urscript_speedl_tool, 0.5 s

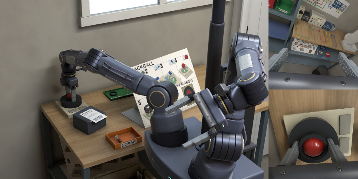R -332 1107 2043, 0 100 0, 52 0 -85, 59. L 119 653 1030, -88 45 -14, -34 -40 85, 110. Base. Camera 1172, 0 46 89, 100 0 0

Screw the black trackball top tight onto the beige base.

speedl(in_tool([-0.001, -0.002, -0.016, 0.00, 0.00, -0.08]), a=5) # right
rq_move(66) # right
speedl(in_tool([0.000, 0.002, 0.001, 0.00, 0.00, 0.00]), a=5) # left
rq_move(0) # left
set_base([0.000, 0.000, 0.000])
